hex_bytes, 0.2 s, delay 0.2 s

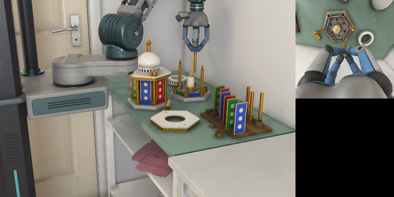R 203 348 1677, 0 100 0, 19 0 98, 6, tips 0 -12 157, 13 0 156, 0 13 157, -12 0 157. Base. Camera 1304, 0 33 95, 100 1 0

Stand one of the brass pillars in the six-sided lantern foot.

80180380D800800800FFF800800800800800800800800800800800800800800800
